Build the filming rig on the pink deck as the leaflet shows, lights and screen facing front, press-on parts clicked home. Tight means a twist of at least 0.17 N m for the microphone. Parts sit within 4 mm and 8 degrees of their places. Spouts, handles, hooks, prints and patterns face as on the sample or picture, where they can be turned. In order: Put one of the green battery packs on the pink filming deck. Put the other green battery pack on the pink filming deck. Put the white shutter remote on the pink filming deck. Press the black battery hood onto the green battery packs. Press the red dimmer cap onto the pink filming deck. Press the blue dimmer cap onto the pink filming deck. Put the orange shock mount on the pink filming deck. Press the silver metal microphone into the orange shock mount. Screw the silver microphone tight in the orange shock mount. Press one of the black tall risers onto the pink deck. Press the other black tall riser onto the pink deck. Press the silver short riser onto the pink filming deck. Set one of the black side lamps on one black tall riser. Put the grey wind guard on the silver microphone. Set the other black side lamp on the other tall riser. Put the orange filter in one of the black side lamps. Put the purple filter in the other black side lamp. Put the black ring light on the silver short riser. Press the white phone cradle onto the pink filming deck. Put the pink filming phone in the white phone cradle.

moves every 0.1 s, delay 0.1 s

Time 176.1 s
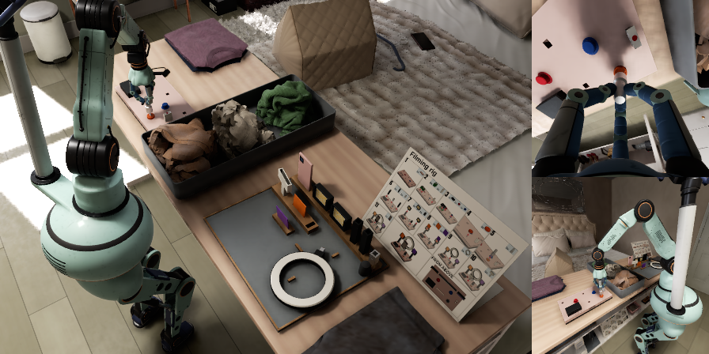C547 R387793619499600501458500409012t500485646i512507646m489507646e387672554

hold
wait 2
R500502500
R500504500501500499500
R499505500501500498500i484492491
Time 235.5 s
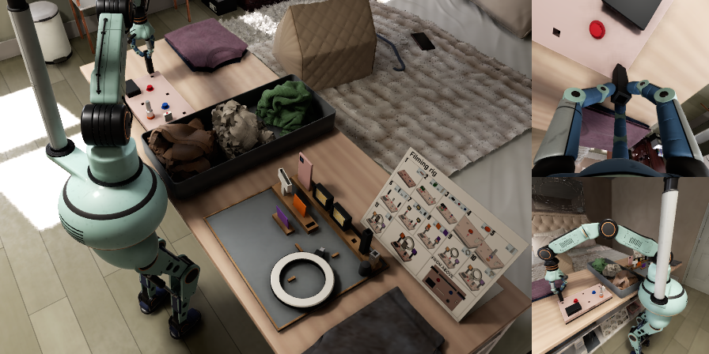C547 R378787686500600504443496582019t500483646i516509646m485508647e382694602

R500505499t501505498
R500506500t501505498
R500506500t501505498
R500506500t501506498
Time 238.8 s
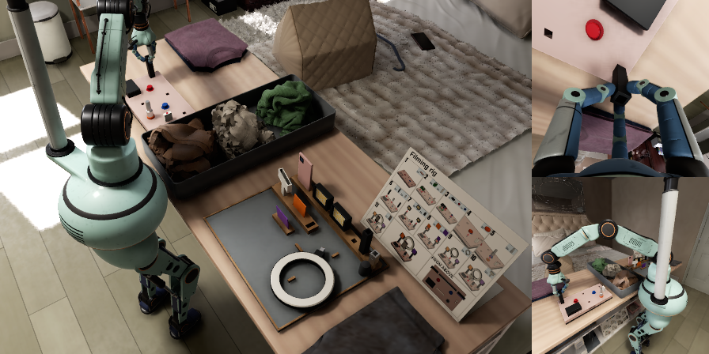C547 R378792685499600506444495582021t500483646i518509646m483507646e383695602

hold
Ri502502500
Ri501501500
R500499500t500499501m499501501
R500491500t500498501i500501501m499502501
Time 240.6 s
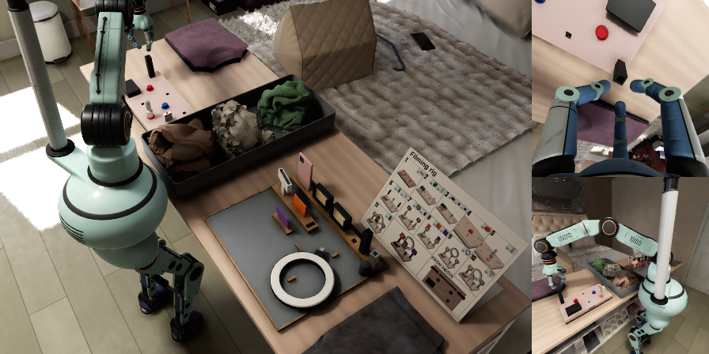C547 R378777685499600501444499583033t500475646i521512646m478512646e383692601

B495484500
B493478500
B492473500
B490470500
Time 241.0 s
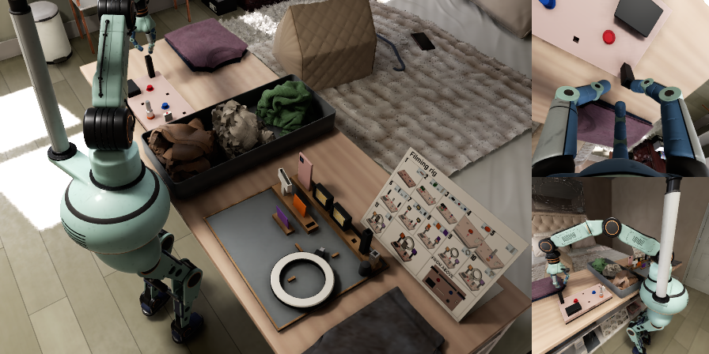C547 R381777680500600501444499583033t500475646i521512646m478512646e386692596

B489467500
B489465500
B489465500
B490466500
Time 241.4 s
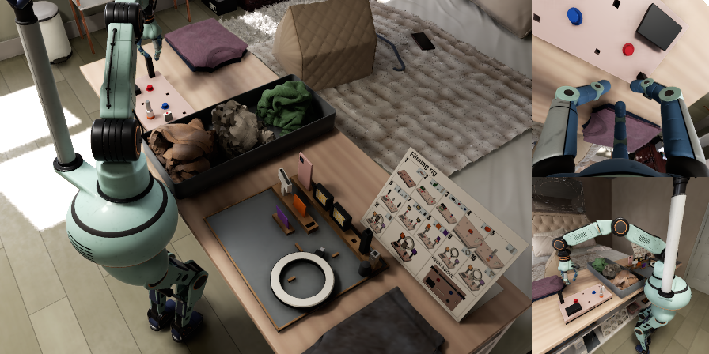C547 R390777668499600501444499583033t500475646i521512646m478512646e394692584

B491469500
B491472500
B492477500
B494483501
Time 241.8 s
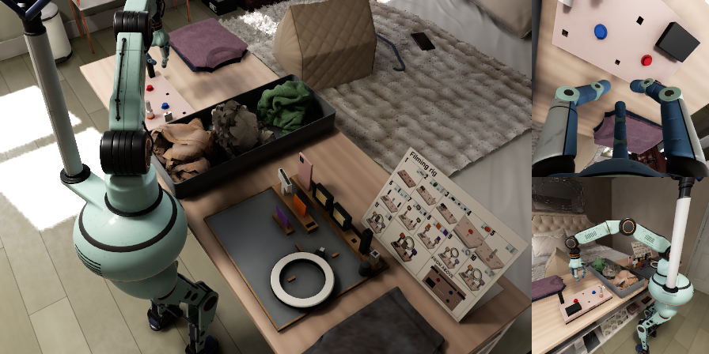C547 R398777656499600501444499583033t500475646i521512646m478512646e403692572

B496489501
B499495500
hold
hold
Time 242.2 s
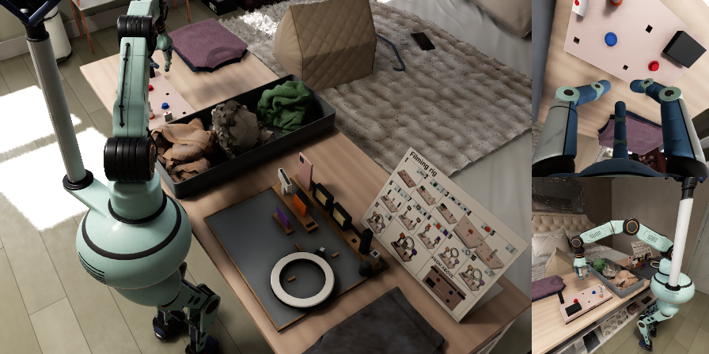C547 R401777651499600501444499583033t500475646i521512646m478512646e406692567

hold
hold
hold
hold
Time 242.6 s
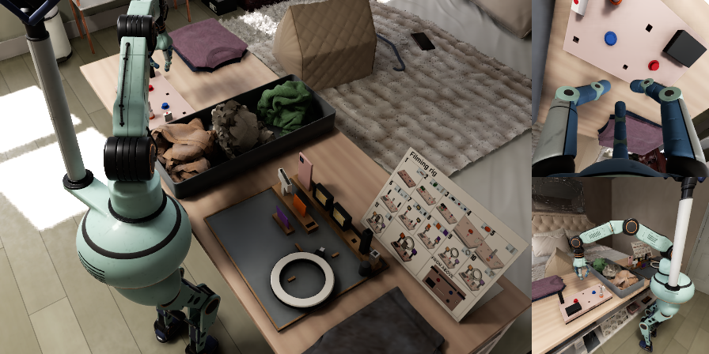C547 R401777651499600501444499583033t500475646i521512646m478512646e406692567

R502490498t500498500i502501500m498501500
R506481494
R518480484
R531485473
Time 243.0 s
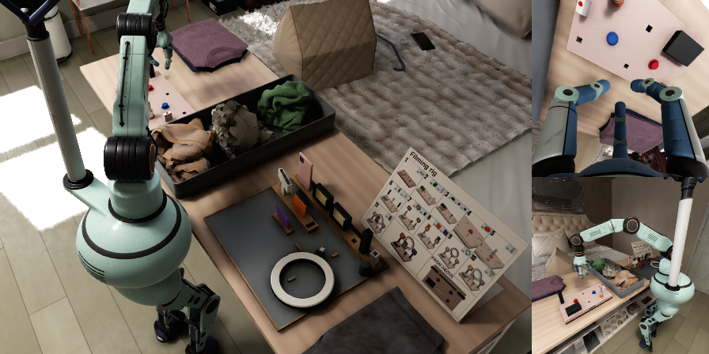C547 R402773650499600501444499583036t500474646i523513646m477513646e407689566

R539490466
R541495463
R541497463499501499500
R541497463
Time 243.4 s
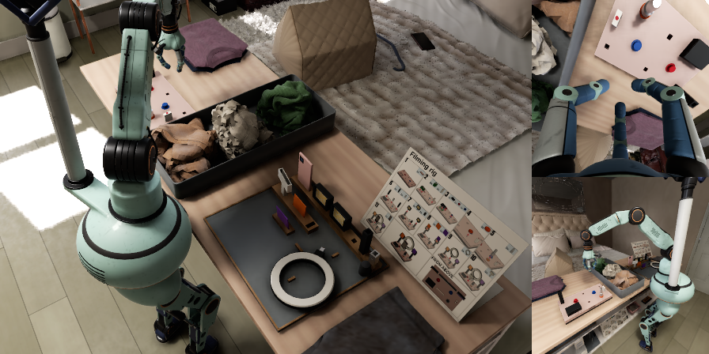C547 R417768637499600501444499583038t500473646i523514646m477513646e414675555

R541497463
R542497463
R542497463500501500500
R542497463
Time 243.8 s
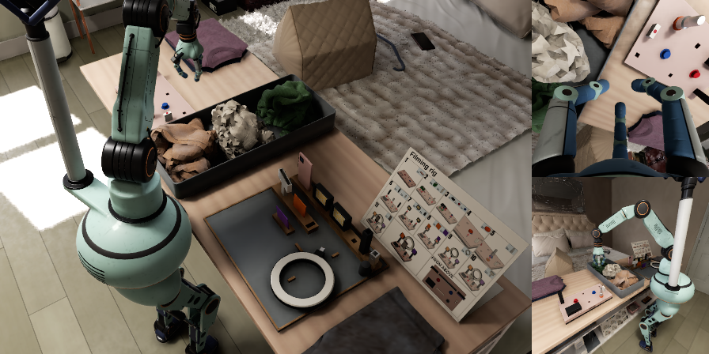C547 R435767620500600501444499583038t500473646i523514646m477513646e422665544

R541497463
R541497463
R541498464
R542498463
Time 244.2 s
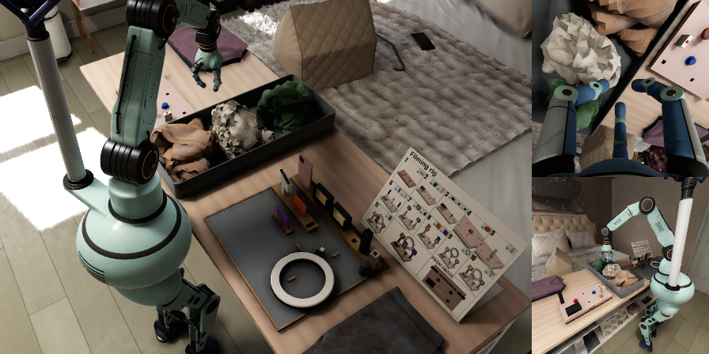C547 R453766604499600501445499584038t500473646i523514646m477513646e428659534

R541498462499501499500
R540498462
R540499462
R540499461
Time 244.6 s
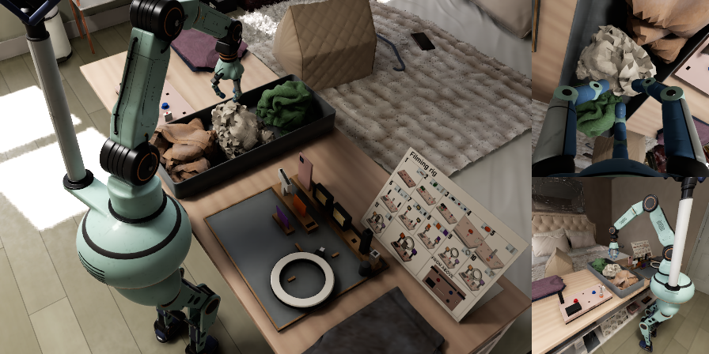C547 R471765588500600501446499584038t500473646i523514646m477513646e433655525

R539500460
R538501460
R538501460500501499500
R538501460
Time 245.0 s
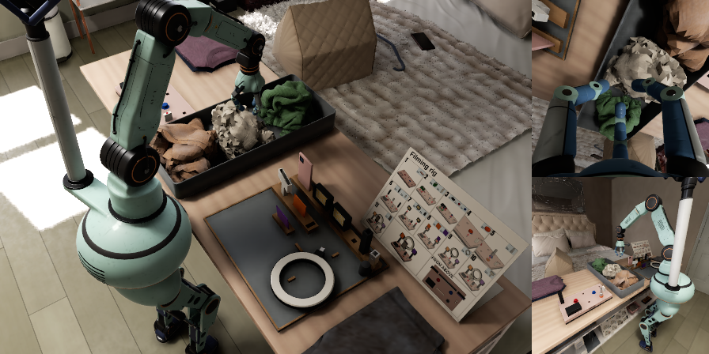C547 R488765570500600501446499584038t500473646i523514646m477513646e438654518

R537502459
R537503458
R536503459
R536504458
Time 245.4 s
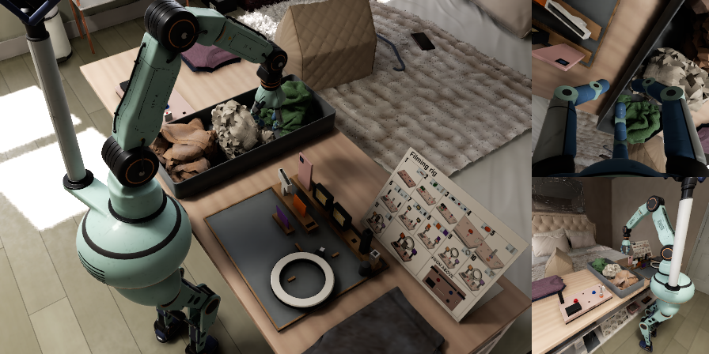C547 R504766552500600501446499584038t500473646i523514646m477513646e444654512

R535505457499501499500
R534505457
R534505457
R534505456
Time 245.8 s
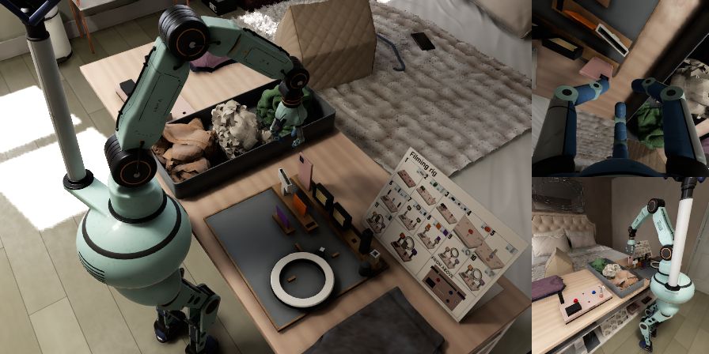C547 R519768534500600501447500585038t500473646i523514646m477513646e452656507

R534506456
R534506456500501499500
R533506456
R533506456
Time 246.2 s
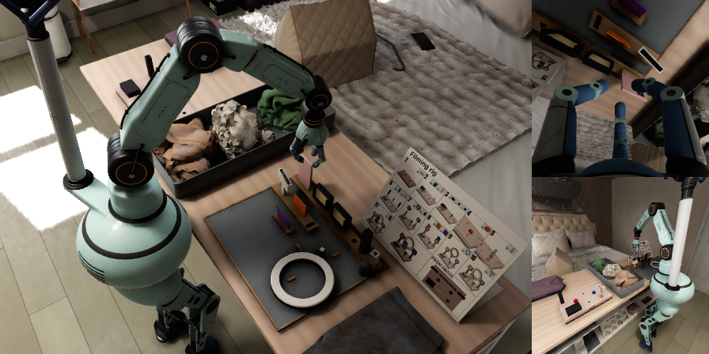C547 R534770515501600501447499585038t500473646i523514646m477513646e462661501

R533506456
R533507456
R533507456
R534506456500501500500
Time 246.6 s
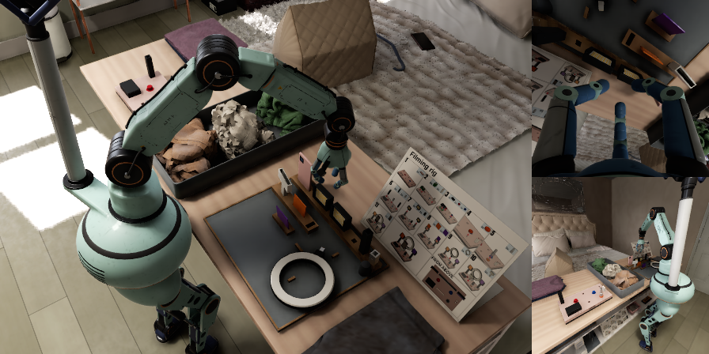C547 R548773495501600501448499585038t500473646i523514646m477513646e472668493

R533506457
R533507456499501499500
R532509457
R529511461
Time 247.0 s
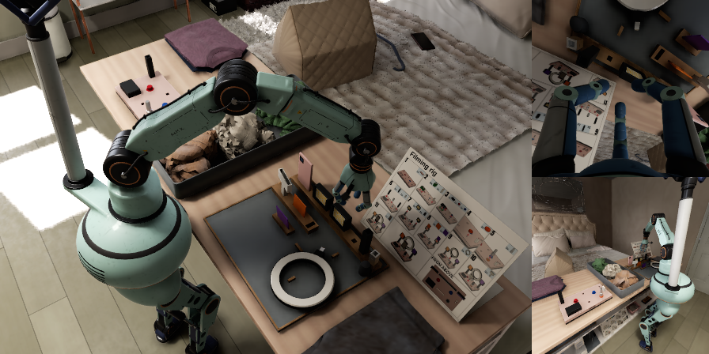C547 R563775476500600501449499586038t500473646i523514646m477513646e483680484

R520517474
R509519489
R503513496
hold
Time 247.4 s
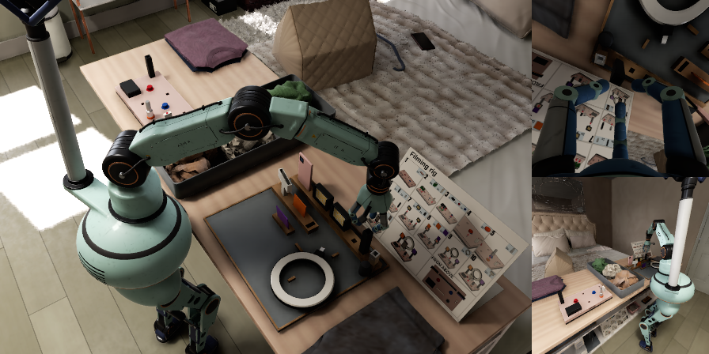C547 R572782464501600501449500586038t500473646i523514646m477513646e490691477

hold
R500500501
hold
hold
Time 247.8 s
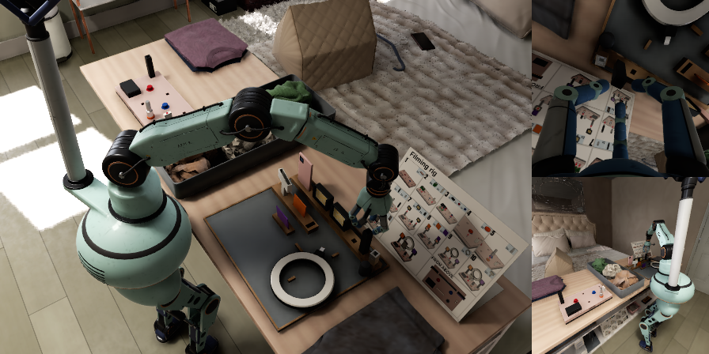C547 R572783464501600500449500586038t500473646i523514646m477513646e490692477

hold
R500506500
R500512500500499501500
R500517500
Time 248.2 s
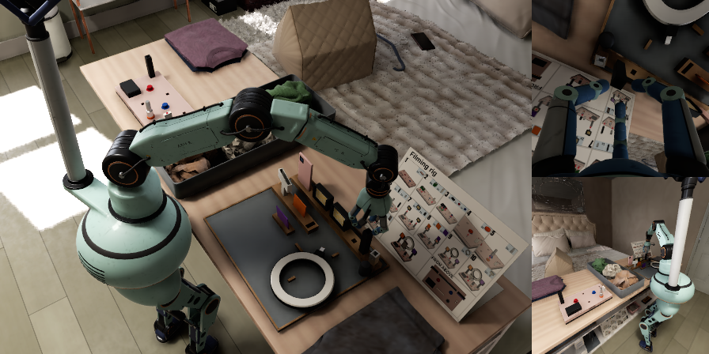C547 R572785464501600500449500586038t500473646i523514646m477513646e490692477

R500519500
R499518501
R499514501500499500500
R500508500
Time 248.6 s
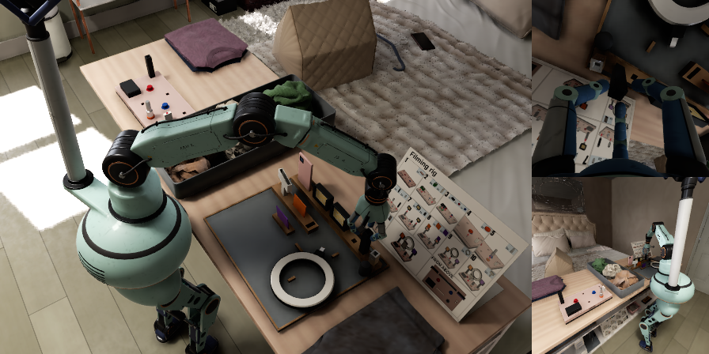C547 R572792464500600500448500585038t500473646i523514646m477513646e492696477

hold
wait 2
Rt500504500i496498500m504498500
hold
Rt500504500i496498500
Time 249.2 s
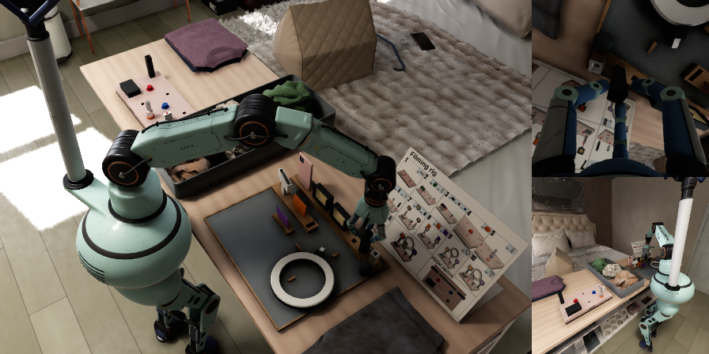C547 R572794464500600500447500585037t500474646i523513646m477513646e493697477

Rt500504500i496497500m504498500
Rt500504500i496497500m504498500
Rt500504500i496497500
Rt500499500i499500500m504498500
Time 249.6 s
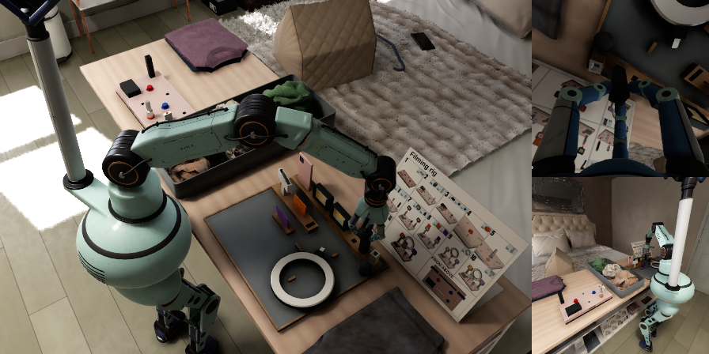C547 R572794464500600500447500585026t500479646i518511647m482510646e493697477

Rt500503499i495497498m504498498
Rt500512495i485491492m514492493
Rt500520491i476486485m522487486
R500495500t500515493i481489489m518490490
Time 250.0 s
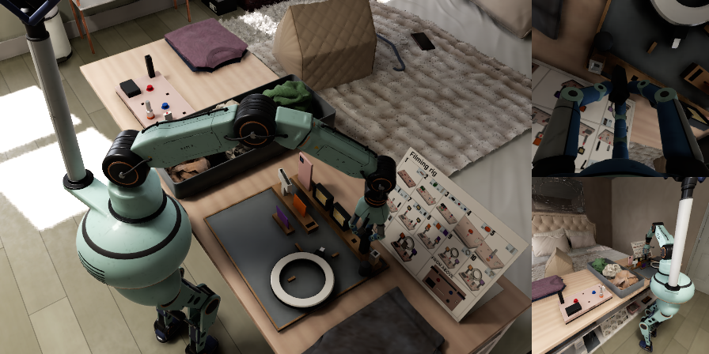C547 R572794464500600500447500585023t500480646i517509647m484509646e493697477

R500484500i481490489
R499470501t500511494m518492490
R497458503
R492451509i481491489
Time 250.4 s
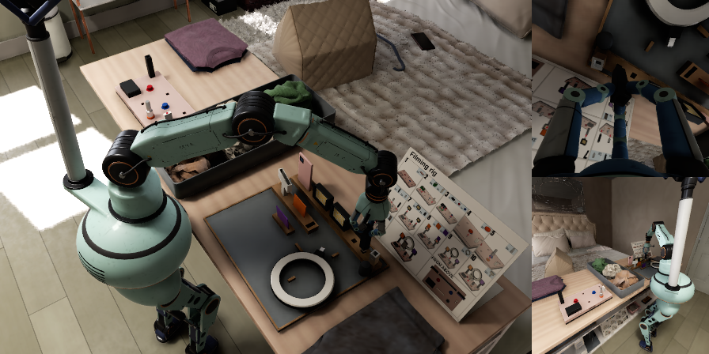C547 R572787464500600500447500585019t500483645i516508646m484508646e491694477

R487451516t500513493i478490487m521491488
R481458525t500515492i476488485m523490486
R474467533t500517491i474487483m526489484
R469476538
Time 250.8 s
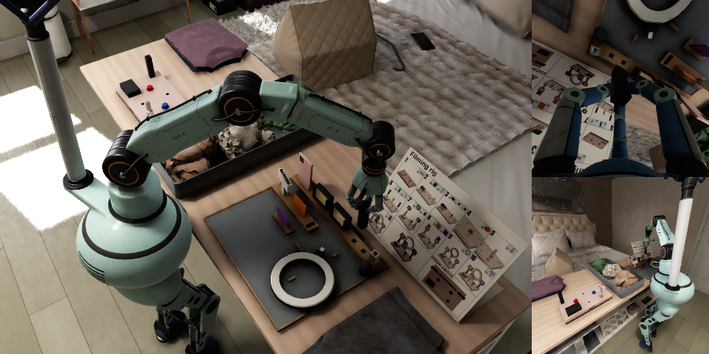C547 R566767471501600500448500585019t500484645i516508646m484508646e483680481

R467484540t500516492
R467489542i473487483
R466491544501499501500
R466491544
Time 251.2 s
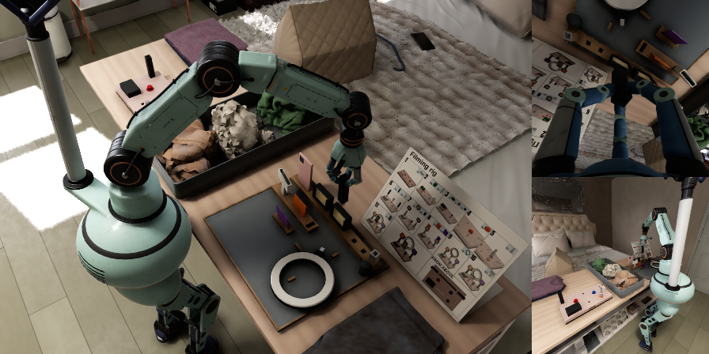C547 R552759488501600500447500585018t500485645i516508646m484508646e471666490

R466491542
R466491542500499500500i473488482m526489483
R466491542
R465491543
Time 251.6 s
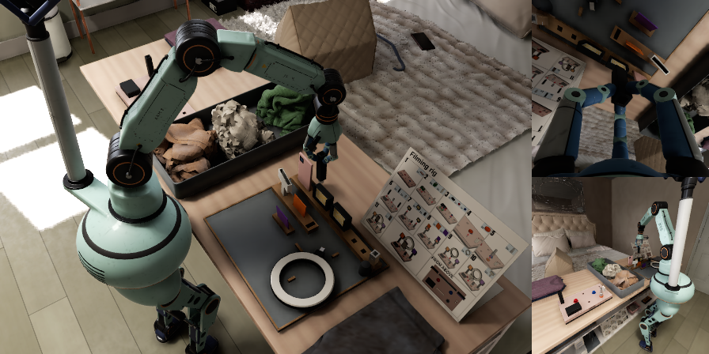C547 R537755507501600500446500584018t500485645i516508646m484508646e458658497

R465492543
R465492542t500514492i472489482m526490483
R465493541
R465494541500499501500
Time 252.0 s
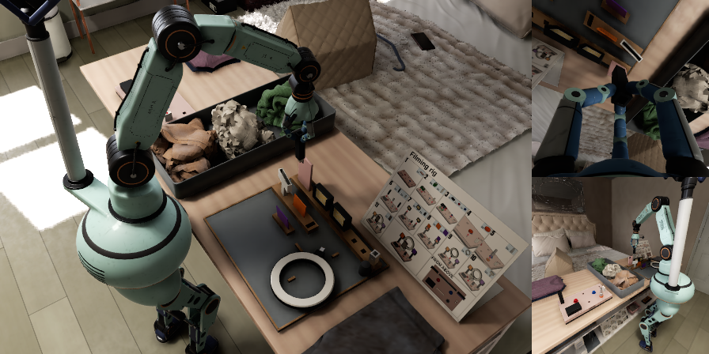C547 R522752526501600500446501584018t500485645i516508646m485508645e446652502

R464494541
R464494540
R463495540
R463496539
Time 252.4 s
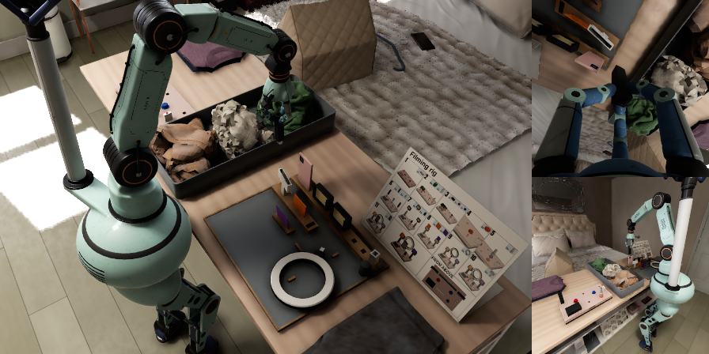C547 R506749544501600500445501584018t500485644i516508646m485508645e438649505

R462497539501499501500
R462497540t500513493i471489482m527490483
R461497539
R461498538
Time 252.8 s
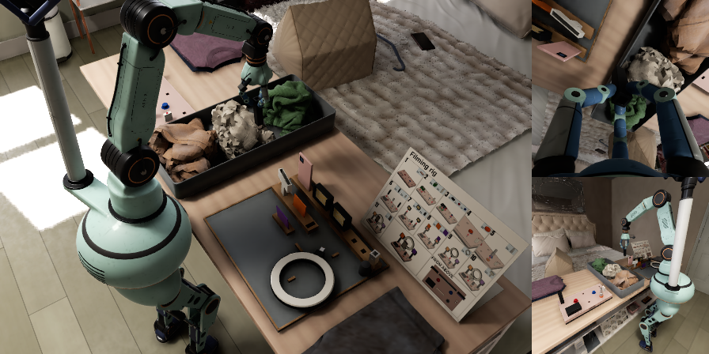C547 R490748561501600500445500583018t500485644i516509646m485508645e431648508

R460499538
R460500538500499501500
R460500538i471490482m528491482
R459501538
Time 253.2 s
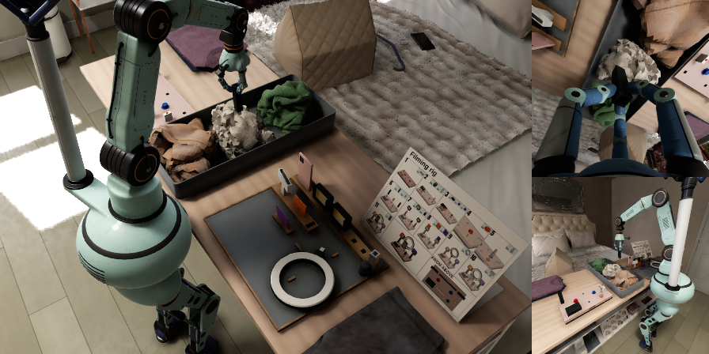C547 R473747578501600500444500583018t500485644i516509646m485508645e428649513

R460501536t500512494
R460501536i472490482m527491483
R459501537501499501500
R458502537
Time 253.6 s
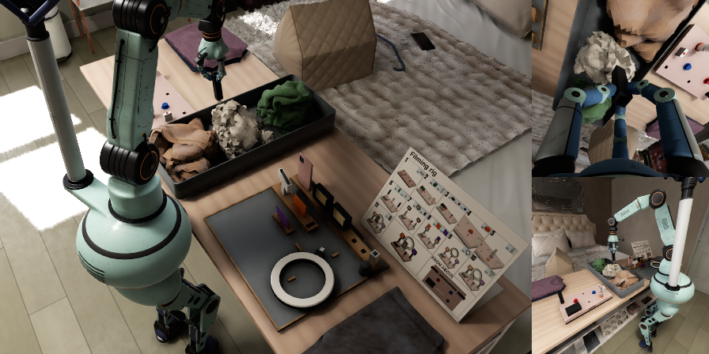C547 R453748596501600500444500583018t500485645i516509646m485508645e424652522

R458502537
R459503537
R460505536t500509496i473492485m526493485
R462513534500499500500t500511494i471491482m528491482
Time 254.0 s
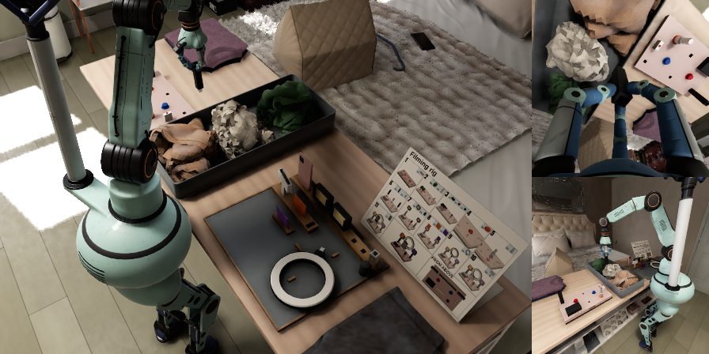C547 R437748610500600500443500582018t500485645i516509646m485508645e421655530

R465524531
R471535526
R479544519m528492483
R488549510
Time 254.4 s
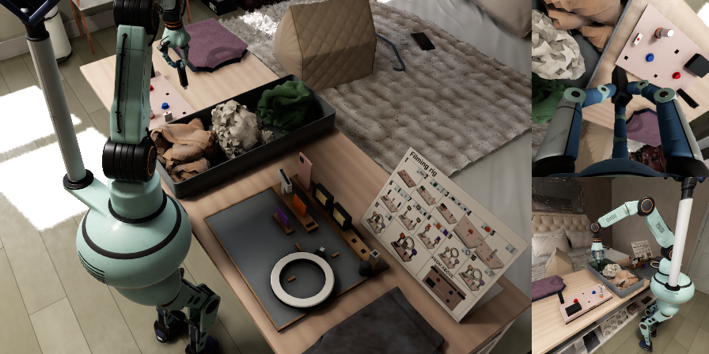C547 R422758624501600500443501582018t500485645i516509646m485508645e416664544

R495552504
R499545501
R500535500
R500521500t500510495
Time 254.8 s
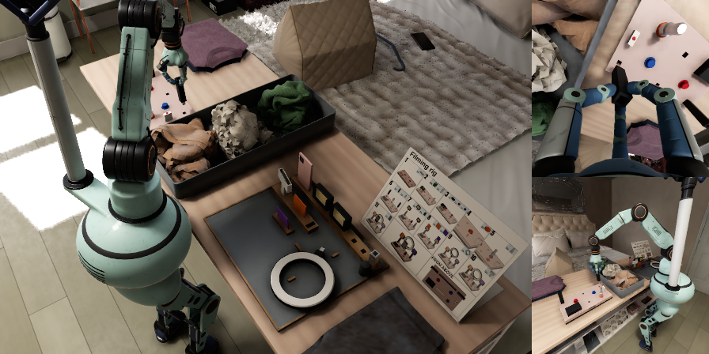C547 R418779627500600500442500582018t500485644i516509646m485509645e415672553

R501509499t500508497i473493485m525494486
Rt500503499i477495488m521497489
Rm522496488
Rt500504498i475494486m524495487
